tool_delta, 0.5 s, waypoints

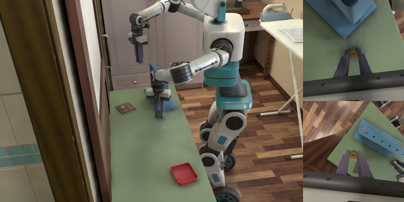R -119 857 1854, 0 100 0, 62 0 -78, 22. L -12 1066 1560, 0 100 0, 96 0 -28, 23. Base. Camera 1081, -3 53 85, 100 5 0

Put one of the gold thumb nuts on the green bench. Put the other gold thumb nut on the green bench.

R478492655500499516478 L500500499500500500477 B500500500
